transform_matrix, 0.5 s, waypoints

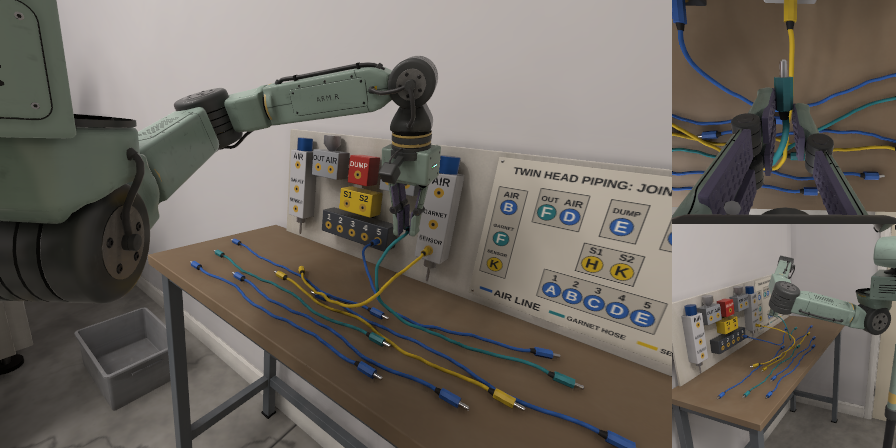R 705 -107 187, 26 1 -97, 2 -100 -1, 13. Base. Camera 166 -353 353, 76 58 -29, 63 -77 8
matrix: 0.965 0.020 0.260 0.705 0.018 -1.000 0.010 -0.107 0.260 -0.005 -0.966 0.187; gripper: 0.013
base: 0.000 0.000 0.000

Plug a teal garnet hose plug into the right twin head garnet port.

matrix: 0.963 0.002 0.269 0.742 0.003 -1.000 -0.004 -0.111 0.269 0.004 -0.963 0.178; gripper: 0.000
